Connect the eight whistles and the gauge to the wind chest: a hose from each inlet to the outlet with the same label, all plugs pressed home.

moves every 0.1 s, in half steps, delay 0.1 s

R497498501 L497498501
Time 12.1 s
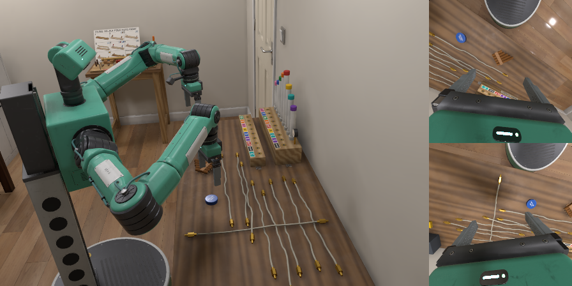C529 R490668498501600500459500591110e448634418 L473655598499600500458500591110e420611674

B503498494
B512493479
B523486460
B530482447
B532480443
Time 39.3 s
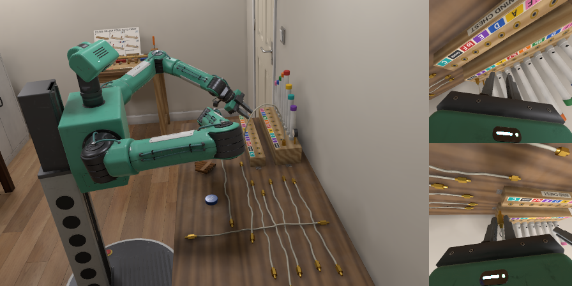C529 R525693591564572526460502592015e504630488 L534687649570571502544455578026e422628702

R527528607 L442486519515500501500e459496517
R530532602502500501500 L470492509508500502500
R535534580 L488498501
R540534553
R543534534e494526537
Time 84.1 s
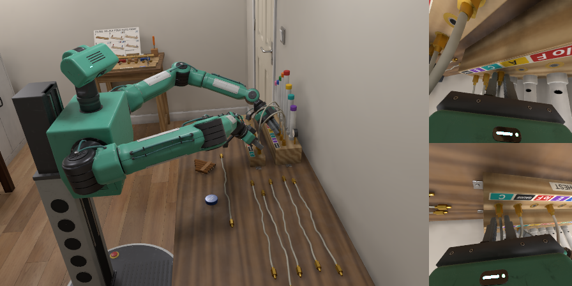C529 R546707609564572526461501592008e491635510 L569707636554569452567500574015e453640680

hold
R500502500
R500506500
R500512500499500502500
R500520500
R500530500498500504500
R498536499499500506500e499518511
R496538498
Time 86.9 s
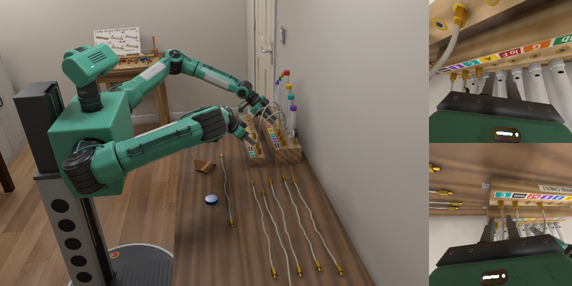C529 R534697603563574526460502592026e491624503 L566700655567573486539482590026e446625684

R455500426483486511500 L495484595526466493500e486514513
R460512418479484514500 L495482617524486497500e469550533
R467522412475484516500 L470482620522504501500e444566550
R475520410475484516500 L439476601521514502500e419552554
R483518405475482516500 L406468566520516501500
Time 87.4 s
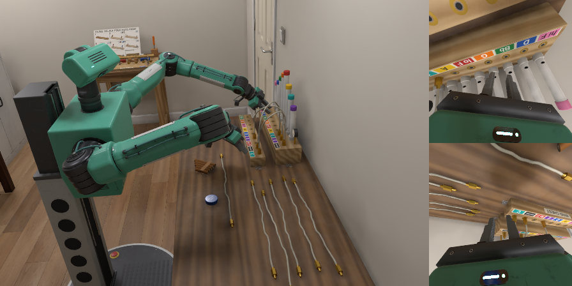C529 R525699584551584519448512585026e491617488 L562696681569571512524461589026e438629689

R493516401475482516500 L385462525518518500500
R506514404475482516500 L377464498517520502500
R515512408475482516500 L375468493516520504500
R521510409477484517500e497502455 L379474477517520507500
R523508410478484516500 L390478451519520510500
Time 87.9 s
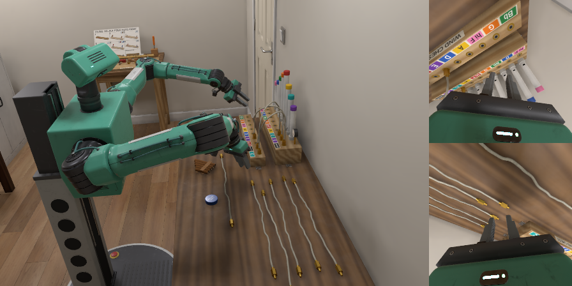C529 R525703559536593507433520571026e491616472 L533687687570571511539449577026e407637702

R524508408476484515500 L421490415520518517500
R526508408476484515500 L459502385521516525500e545470492
R526508408476484515500 L486512368522514527500e590442484
R526508408478482516500 L496514367523512528500
R524506408478482516500e496504473 L495516368522512527500
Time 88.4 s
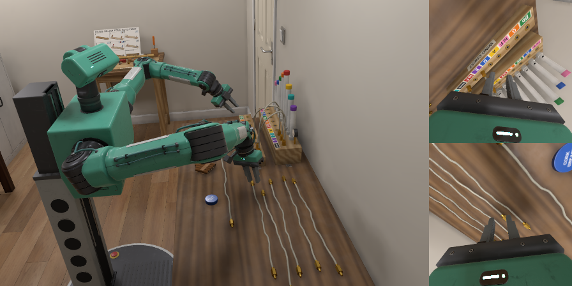C529 R532705536522597491421523556026e490617460 L519687662558580516559445559026e405636702

R524506408476484515500e497504480 L494514370522512527500
R524504411476484515500e499506486 L496514371522512527500
R525504409476484515500e498508483 L496514371522512527500
R526506405476482515500e499508486 L497512369522510527500
R525506407476482515500e499510488 L496512371520510526500
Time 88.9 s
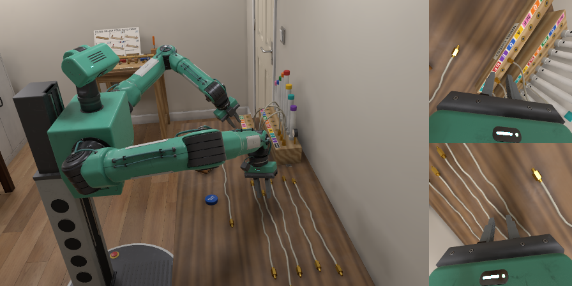C529 R539707512511596474410521539026e489617453 L519691629540588527577452542026e438620687

R525504409476484515500e500512491 L496510371520512526500
R525504409476484515500e501528480 L495512373520512526500
R525504409476484515500e502534479 L498512375522512527500
R526504408478482516500e503526486 L504514373522512527500
R528502409476482515500e501530485 L521520380523512528500
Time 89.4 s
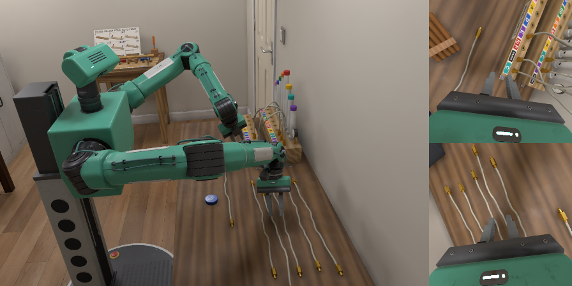C529 R546708488504589455403514521026e488622448 L519695596521589541591466525026e468611656

R527502410477484513500e503534486 L539528392523512530500
R526506412477484513500 L563538411523512530500
R525508414479484514500 L583544429522514527500
R521514427483486511500 L593550445521514525500
R516520440487490507500e503536490 L594552455520512522500
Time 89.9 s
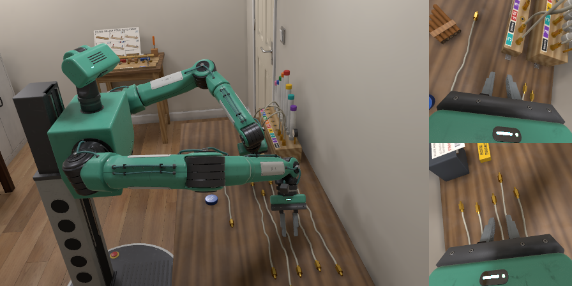C529 R553710465500579439400503505026e488628444 L534704571504582557599489510026e486621617

R511528454491494504500e503542490 L577554462516508517500
R507532461495498502500 L555554464510506510500
R505528473497498501500 L533550472505504503500
R502524483 L518546478
R500514491 L510528490501502498500
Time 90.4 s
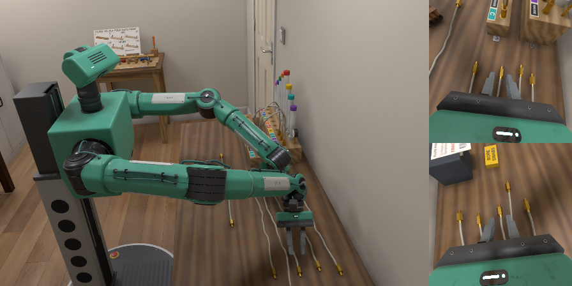C529 R556718454500576435400500500026e488635441 L549718561497575566600501504026e488642588

R497506496498500499500 L504512497
hold
hold
R499496502
hold
hold
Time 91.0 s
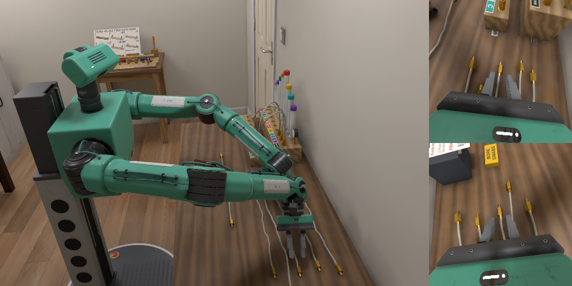C529 R556720453500575434400500500026e488636441 L550721560498575566600500504026e488646584

L497498505
hold
L497498505
hold
hold
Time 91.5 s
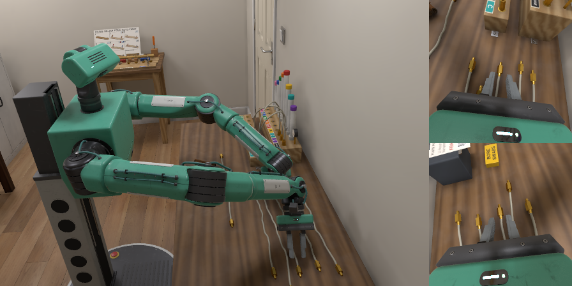C529 R557720453500575434400500500026e488636441 L550721560498575566600500504026e488646584

R498508483496500500500e501520498 L496512520504500500500
R498518465491500500500e500538491 L496526537509500500500e500518500
R499526463488500501500 L496532538509498500500
R499522477491500500500 L496526525507498499500
R498520490 L496522516504500500500
